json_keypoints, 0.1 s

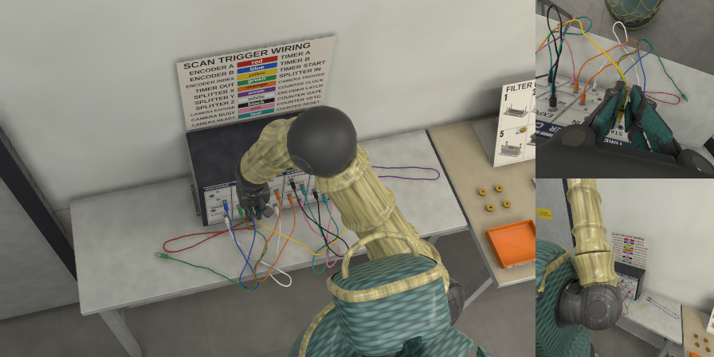R 563 -142 252, 2 -3 -100, 43 90 -2, 11. Base. Camera 11 340 1729, 36 -34 -87, -65 -76 3
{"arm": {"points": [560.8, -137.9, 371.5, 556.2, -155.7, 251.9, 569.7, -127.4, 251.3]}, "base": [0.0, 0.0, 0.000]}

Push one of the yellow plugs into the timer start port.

{"arm": {"points": [584.7, -133.3, 336.3, 583.0, -144.7, 216.5, 591.9, -126.8, 216.3]}}
